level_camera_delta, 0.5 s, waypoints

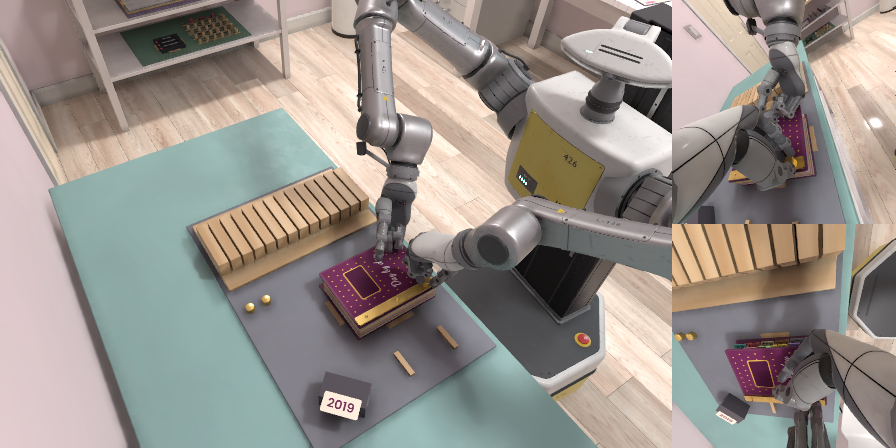R 90 769 617, -22 19 -96, 4 98 18, 0, tips 17 39 134, 17 63 135, 7 47 81, -11 43 71. L 177 781 564, -1 100 -1, 79 0 -61, 6, tips 16 -37 133, 26 -60 135, 7 -59 135, -11 -46 60. Base. Camera 853, 0 75 67, 100 -1 0

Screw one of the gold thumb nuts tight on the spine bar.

R498504500499500500502t500500500i500500500m500503503r500500500 L502503501501601498494t496491497i498507497m499505497r500501501 B500500500
